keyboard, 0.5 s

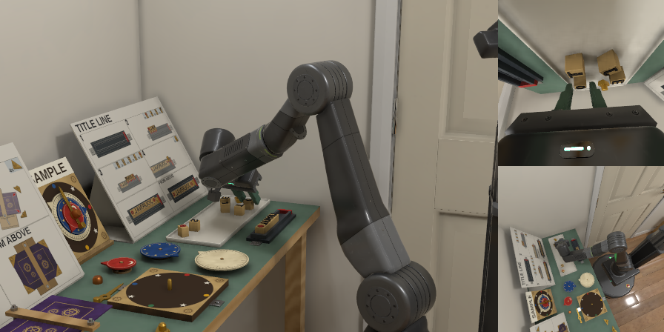R 0 551 1818, 33 73 60, -88 0 48, 32. Base. Camera 584, 0 25 97, 100 0 0

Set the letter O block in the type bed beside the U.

> r8 x32
